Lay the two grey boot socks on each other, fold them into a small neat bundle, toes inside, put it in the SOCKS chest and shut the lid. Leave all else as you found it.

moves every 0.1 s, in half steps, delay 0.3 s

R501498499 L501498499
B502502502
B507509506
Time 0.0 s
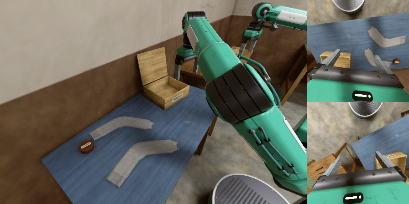C537 R638573462500600501419500442110e726538437 L538576400499600500419499442110e541541309

B515517512
B522526518
B528533523
B533539527
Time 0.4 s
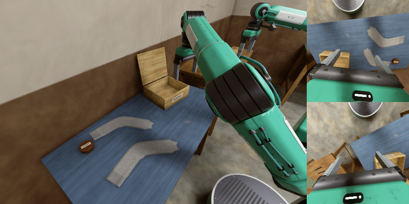C537 R629573462500600501420500440110e719538439 L530575397499600500420499440110e537541307

B537544531
B539548533
B540549534
B541549535
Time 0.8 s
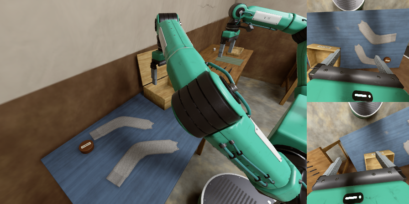C537 R597573459500600501425500434110e687538444 L504576388499600499425499434110e516542297

B540548534
B537546532
B534541529
B530535525
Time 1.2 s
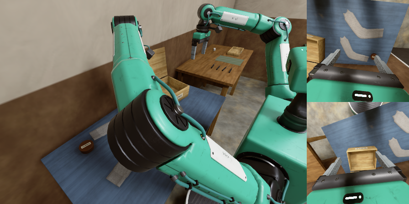C537 R554573452500600501433501426110e646538446 L469576371499600499432499426110e491541282

B524528520
B517520515
B510512509
hold
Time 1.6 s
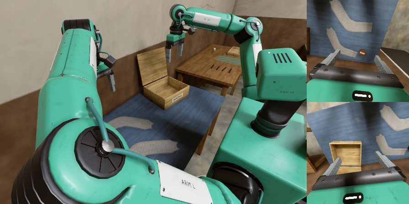C537 R523573443500600501439501421110e615538444 L444576356500600500438499421110e474541269

hold
hold
hold
hold
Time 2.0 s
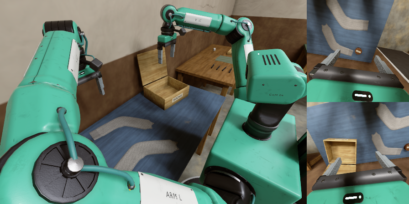C537 R518573441500600501440501420110e610538444 L441576352499600499440499420110e471541266

hold
R504498498
hold
hold
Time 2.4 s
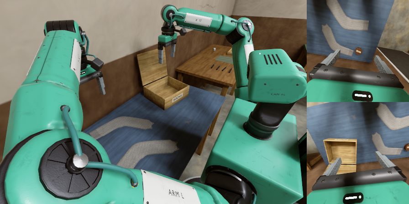C537 R518573441500600501440501420110e609538444 L440576353499600499440499420110e471542267

hold
E499504
E493523
E483554
E473587
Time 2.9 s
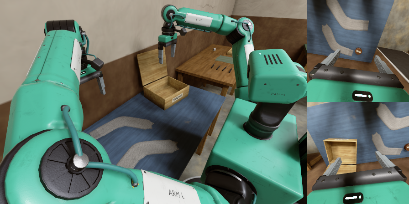C537 R518573441500600501440501420110e610538444 L441576353499600499440499420110e471541267

E466609
E464614
E469600
E478569
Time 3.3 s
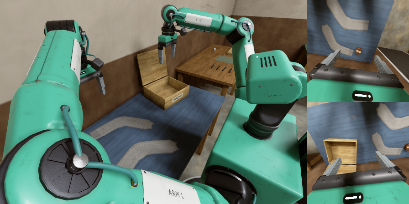C537 R518573441500600501440501420110e610538444 L441576353499600499440499420110e471541267

hold
hold
hold
hold
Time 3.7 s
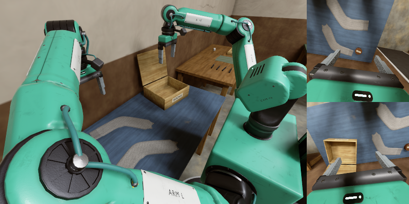C537 R518573441500600501440501420110e610538444 L441576353499600499440499420110e471541267

hold
hold
R500502497500502500500 L501502502
R490524488500514500500 L491522515500502500500
R477550475500526500495 L481546531500504500495
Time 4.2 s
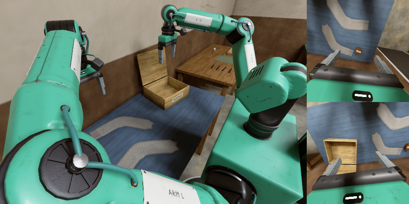C537 R518573441500600501440501420110e610538444 L441576353499600499440499420110e471541267

R464572465500536500500e467510507 L470568545500506500500
R457586460500544500489e454522517 L465582555500508500484e457544548
R456594456500550500500 L463590559500508500500
R453596453500552500489 L462594560503508500489
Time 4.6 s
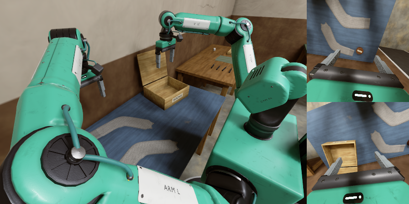C537 R512586435500600501423501436096e606539445 L435588361499600499437499423096e467545272

R452596451500550500500 L463592562503508500500
R452596451500550500489e432524499 L462590560501508502489e462566567
R453596453500550503500e429524496 L461594563501508502500e466568569
R452598454500550503489e428516482 L461596563501508502489
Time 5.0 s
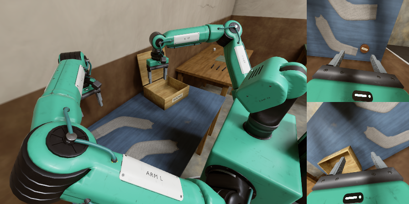C537 R502605427501600501406501465083e593541444 L428606373500600500433500426083e458556285

R456596456500548500500e424530490 L464592561501508502500
R460594458500544500489e425542497 L467590554501506502489
R468590467500536503500e436534491 L473586546501506502500
R477584475500528503495 L481578534501504502495
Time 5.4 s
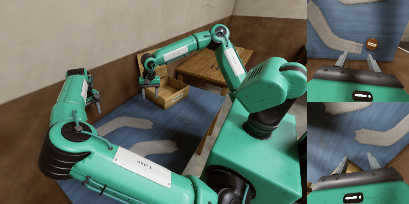C537 R491627417501600501400501502061e577547442 L419628387500600500428500431061e453569300

R489566483500520500500e460536502 L490564516501502502500
R498548494500510500500e474540516 L497548505
R500526500e487528516 L501524502
Re494514508 L503504500
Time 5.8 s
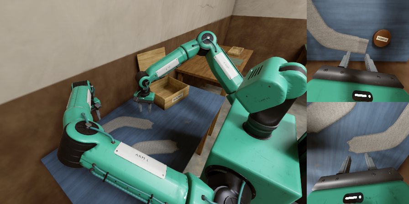C537 R485646411501600500403501525045e566554441 L414646395500600500426500433045e451580309

hold
R503496497500502500500
R502498499 L502498499
hold
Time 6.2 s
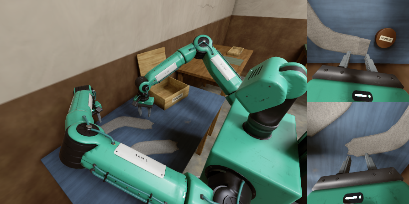C537 R485649411500600500403500526045e565557443 L414649396499600500426500433045e451582310

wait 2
R503496497 L503496497
hold
L504496499
R503498500
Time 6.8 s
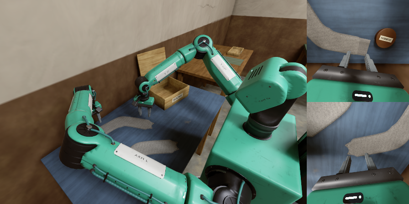C537 R485649411500600500404500527045e565556443 L414649395500600500426500433045e451581309

hold
hold
R503518497 L503516500500502500500
R506538498501498502500 L503538500
R506550498 L504552502
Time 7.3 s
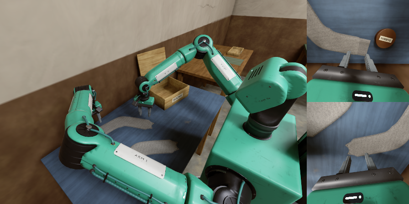C537 R485649411500600500404500527045e565556443 L414649395500600500426500433045e451581309

R506556498e480538514 L504556502499500498500
R505552496e482548522 L503552500
R504544499 L503544500
R504534499 L504532499
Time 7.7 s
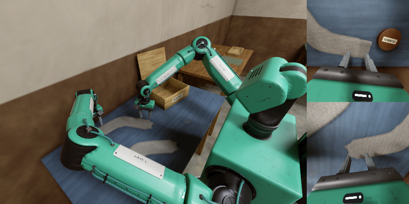C537 R486660410500600500403500526045e562561444 L415660396500600500425500434045e449587311

R503524497 L503522497
L502510499
hold
hold
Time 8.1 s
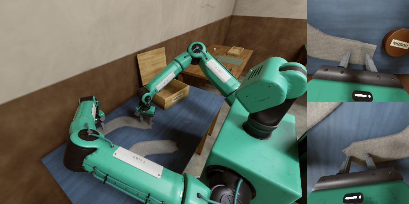C537 R486668410500600500403500526045e560567447 L415668396500600500425500434045e448591311

R500500500
hold
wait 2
R500500500
hold
